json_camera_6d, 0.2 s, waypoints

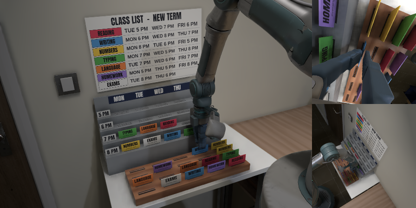R 190 167 978, 7 92 38, 34 33 -88, 8. Camera 591, -7 -92 -39
{"arm": {"position": [0.190, 0.167, 0.978], "rotation": [0.936, -0.190, 0.296, 0.345, 0.334, -0.877], "gripper": 0.008}}

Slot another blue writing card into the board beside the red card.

{"arm": {"position": [0.191, 0.183, 0.987], "rotation": [0.936, -0.193, 0.294, 0.344, 0.333, -0.878], "gripper": 0.009}}
